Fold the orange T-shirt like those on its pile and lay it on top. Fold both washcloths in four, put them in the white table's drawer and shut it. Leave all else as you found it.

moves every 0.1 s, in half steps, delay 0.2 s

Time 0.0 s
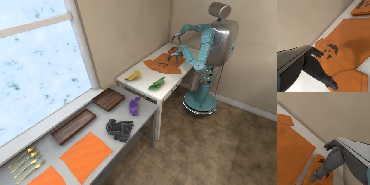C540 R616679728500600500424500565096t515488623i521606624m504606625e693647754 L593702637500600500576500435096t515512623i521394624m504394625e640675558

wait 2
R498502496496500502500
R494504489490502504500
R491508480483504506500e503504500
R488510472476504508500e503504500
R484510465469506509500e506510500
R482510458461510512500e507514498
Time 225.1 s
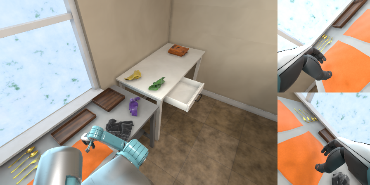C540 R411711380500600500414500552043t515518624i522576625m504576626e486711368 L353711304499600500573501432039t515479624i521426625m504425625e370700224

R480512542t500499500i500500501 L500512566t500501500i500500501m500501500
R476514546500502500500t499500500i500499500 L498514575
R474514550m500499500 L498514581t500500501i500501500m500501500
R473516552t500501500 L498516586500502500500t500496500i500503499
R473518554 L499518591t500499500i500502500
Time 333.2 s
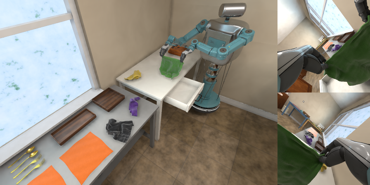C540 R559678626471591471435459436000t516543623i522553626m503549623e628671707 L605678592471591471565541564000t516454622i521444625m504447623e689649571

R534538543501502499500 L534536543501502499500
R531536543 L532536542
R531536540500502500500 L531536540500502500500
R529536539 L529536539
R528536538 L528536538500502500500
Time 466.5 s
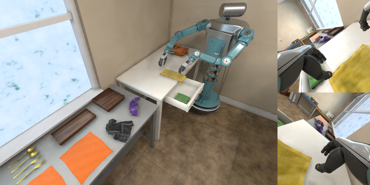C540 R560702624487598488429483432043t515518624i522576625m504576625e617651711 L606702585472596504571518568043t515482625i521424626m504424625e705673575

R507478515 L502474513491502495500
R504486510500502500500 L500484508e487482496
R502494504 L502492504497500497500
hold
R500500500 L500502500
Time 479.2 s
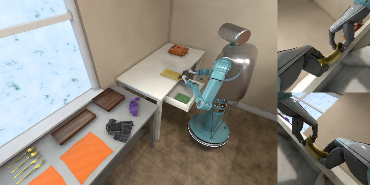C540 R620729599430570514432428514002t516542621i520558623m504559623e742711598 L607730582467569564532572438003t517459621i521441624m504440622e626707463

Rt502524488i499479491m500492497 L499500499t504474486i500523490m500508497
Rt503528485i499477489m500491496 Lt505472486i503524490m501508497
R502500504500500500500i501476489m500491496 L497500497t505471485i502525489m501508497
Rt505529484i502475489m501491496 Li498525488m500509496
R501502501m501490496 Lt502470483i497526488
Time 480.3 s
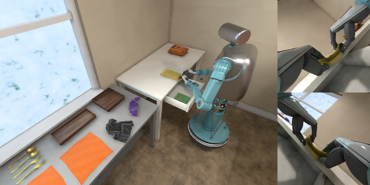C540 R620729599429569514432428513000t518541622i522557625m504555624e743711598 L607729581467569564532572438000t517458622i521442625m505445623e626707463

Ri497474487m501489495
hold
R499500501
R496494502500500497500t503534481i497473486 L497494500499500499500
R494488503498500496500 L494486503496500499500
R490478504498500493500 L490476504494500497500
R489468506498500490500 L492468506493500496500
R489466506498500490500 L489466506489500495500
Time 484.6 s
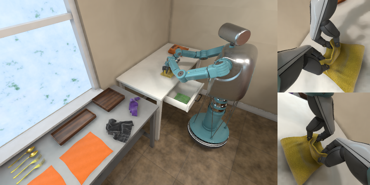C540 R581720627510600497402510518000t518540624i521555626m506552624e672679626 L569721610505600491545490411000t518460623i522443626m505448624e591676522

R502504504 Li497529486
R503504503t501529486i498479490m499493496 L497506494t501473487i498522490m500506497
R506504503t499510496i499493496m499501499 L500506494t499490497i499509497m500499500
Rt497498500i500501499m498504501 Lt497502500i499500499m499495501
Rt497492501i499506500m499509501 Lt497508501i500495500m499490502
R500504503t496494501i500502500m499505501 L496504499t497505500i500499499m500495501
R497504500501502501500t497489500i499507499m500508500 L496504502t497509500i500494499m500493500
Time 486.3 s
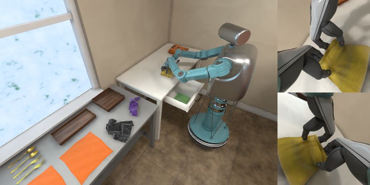C540 R579721628505600500402505520032t515523624i521571625m504571625e672680625 L567722612502600495546495411033t515477624i521429625m504429625e592676522

R494492500t500498500i500501500m500502500 L497490506503500503500t500502500i500498500m500498500
R494484500502500504500t500495500i500504500m500505500 L497484506503500503500t500505500i500496500m500495500
R496480502t500498500i500502500m500502500 L497480503504500501500t500502500m500498500
R504474504500500506500t500498500i500503500m500502500 L498476496504498501500t500502500m500498500
R511466503500500506500i500501500 L501470490506496503500
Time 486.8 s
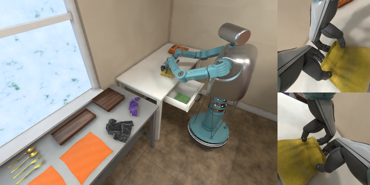C540 R577719628501600500402501519043t515518624i521576625m504576625e672679625 L566720614500600499546499411043t515482624i521424625m504424625e592676522

R521460507500500506500e525498526 L502462483506492503500e484494474
R528456508502500507500 L501458476506490503500
R536454512502500507500 L501458473504490504500
R540456513502500507500m500499500 L505464474506488503500m500501500
R541462517500500506500 L509470476506488503500
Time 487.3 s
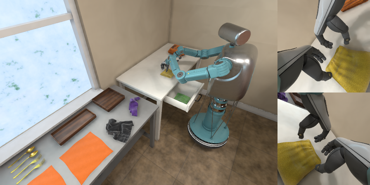C540 R581710630495600501402495519047t515516624i521578625m504578625e677679631 L566711611498600504550505414047t515484624i521422625m504422625e589675516

R541470517500500506500 L512480478504488504500
R544480523502500507500 L519492483506486506500
R549486530502500507500i500499500 L528500485506486506500t500499500
R556490537502500507500 L538504489506486506500i500501500
R563490544502500507500 L545506493504484504500
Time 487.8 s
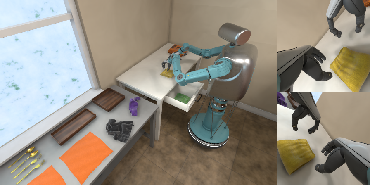C540 R592700635489599502403488520046t515516624i521578625m504577625e688681638 L569705605493599509560511421046t515484624i521422625m504423625e587677510

R569492546502500507500 L552508494506482506500
R571492551502498507500t500502500 L556508496504482507500
R569494549502498507500t500501500 L557508499504484507500
R565494548502500507500 L554506499506484506500
R558496544500500506500 L548506499504486504500
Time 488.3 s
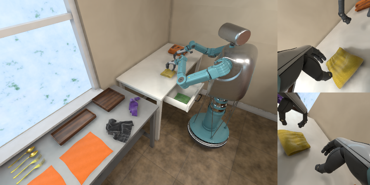C540 R609698646481598504404481519046t515516624i521577625m504577625e708683645 L581706603486598513570519431045t515483624i521423625m504423625e592684510

R549496538500500506500t500501500 L541504500503488503500e517510517
R535498527i500499500 L530506501503492503500m500501500
R523498516 L520504500
R512500508 L508502500500498500500
R503500503 L503500500
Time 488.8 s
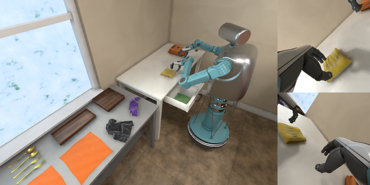C540 R623696657476597505405475518044t515517625i521577625m504577625e725680648 L592707603480597515577525441045t515483624i521423625m504423625e598688514

hold
hold
L499506501
L497512506501500501500
L495520509502500504500
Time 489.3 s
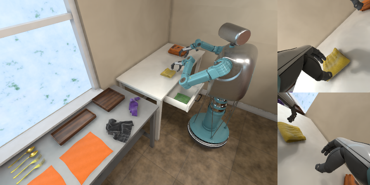C540 R624696658476597505405476518044t515518625i521576625m504577625e727680648 L594708603480597515578525442045t515483624i521423625m504424625e598689515

L493528510502500504500
L495532511503500503500
L495534511503500503500
L495534509503500503500
L497532506503500503500
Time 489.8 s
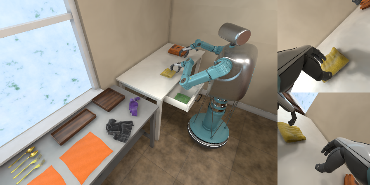C540 R624696658476597505405476519044t515518625i521576625m504577625e727680648 L592713605478596516577527442045t515483624i521423625m504424625e600691514

L497528503
L499526501
L500526500e500502497
L500524500
L499518499
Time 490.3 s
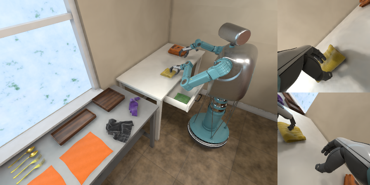C540 R624696658476597505405476519044t515518625i521576625m504577625e727680648 L591722606476595518576530443045t515483624i521423625m504424625e602693513

L500514500t500498500i500502500m500502500
L500508500t501496500
Lt501487498i499508499m500505499
L497504500t502475494i499516497m500509498
L496504502t502472492i499519495m500511497
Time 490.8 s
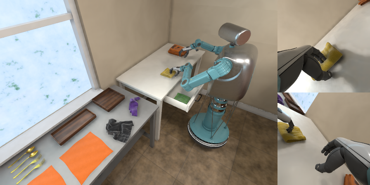C540 R624696658476597505405476519044t515518625i521576625m504577625e727680648 L591726606476595518576530443042t515482624i521424625m504425625e602694513

L497502503t503472489i500521493m501513496
L497502503t502480491i500517494m501511497
L497502503t501484494i499515496
Lt500488496i499512497m500505500
Lt500493498i499509498
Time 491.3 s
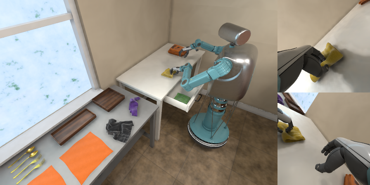C540 R624696658476597505405476519044t515518625i521576625m504577625e727680648 L591726607476595518576530443006t517459619i521438623m505438622e602694513

Lt499496499i500508498m500503500
Lt499499500i500505499m500502500
L499502501t499498500i500506499m500503500
Lt500491497i500510497m500505499
Lt500490497i500511497
Lt500486495i500513496m500506498
Lt502475488i499520491m500510496
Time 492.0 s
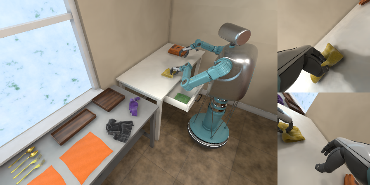C540 R624696658476597505405476519044t515518625i521576625m504577625e727680648 L590726607476595518576530443006t517461621i521439624m504440624e602693513

L497502500t502472486i499522490m500511496
Lt503471484i498523489m501512495
Lt502470484i495523490m501512495
Lt502469483i491519491
Lt503469483i494521490m500512495
Lt504468482i494522489m500513494
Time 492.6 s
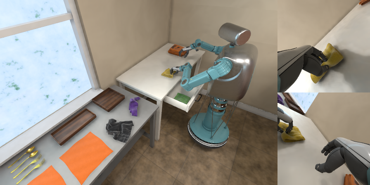C540 R624696658476597505405476519044t515518625i521576625m504577625e727680648 L590726607476595518576530443002t516460622i525443624m505442624e602693513

Li493522490
Li496524489
hold
Lt506467482m501513494
Li497524488
hold
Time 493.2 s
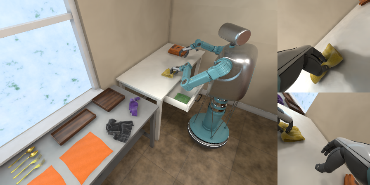C540 R624696658476597505405476519044t515518625i521576625m504577625e727680648 L590725608476595518576530443002t515460622i522443625m503443624e602693513

Li497525488m502514494
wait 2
Lt506465481
Li498525487
hold
Li498526487
L499504499
L499498499
L497490497500500503500
L496478499502500504500m503514494
L497468500504500504500
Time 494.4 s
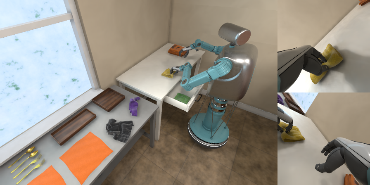C540 R624696658476597505405476519044t515518625i521576625m504577625e727680648 L590725608476595518576530443001t514460623i521443625m502443625e602693513

L497462500504500504500m503514493
L499462499t506465480
L499462499500498503500m501515493
L498462496500498503500e487486505
L500458494501500501500
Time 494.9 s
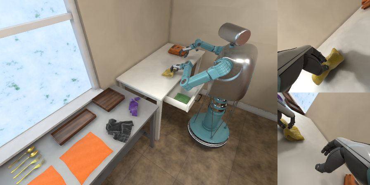C540 R624696658476597505405476519044t515518625i521576625m504577625e727680648 L589717607473594521575534443001t515460623i522443625m505444625e601692513

L498456493501500501500
L498456493501500501500
L497454494
L497456494501500501500
L498460493
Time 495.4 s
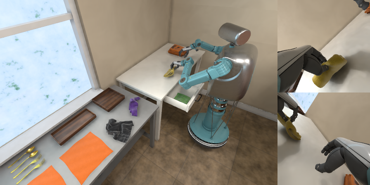C540 R624696658476597505405476519044t515518625i521576625m504577625e727680648 L589706606471593521575536444001t515460623i521443625m504444625e598689514

L500466494
L500472494e489486506
L500480497
L499486499
hold
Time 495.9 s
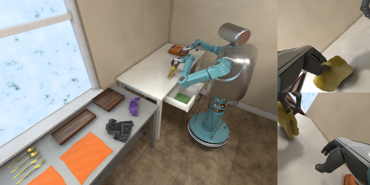C540 R624696658476597505405476519044t515518625i521576625m504577625e727680648 L589696604471593522574537444001t515460623i521443625m504444625e595685516

hold
hold
hold
hold
hold
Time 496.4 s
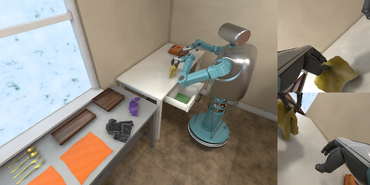C540 R624696658476597505405476519044t515518625i521576625m504577625e727680648 L588694604470593522574537444001t515460623i521443625m504444625e595684516

hold
hold
hold
hold
hold
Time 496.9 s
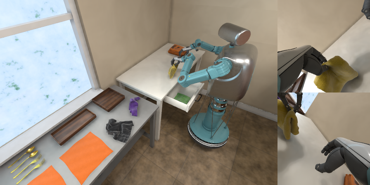C540 R624696658476597505405476519044t515518625i521576625m504577625e727680648 L588694604470593522574537444001t515460623i521443625m504444625e595684516

B497500500
B487500500
B472500500
L504496496501500501500 B459500500
B449500500
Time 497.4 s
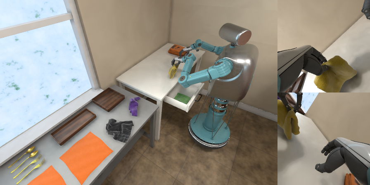C540 R627697656477597505405476519044t515518625i521576625m504577625e728680647 L591694602471593522575536444001t515460623i521443625m504444625e596684515

B444500500
B444500500
B449500500
B459500500
B472500500
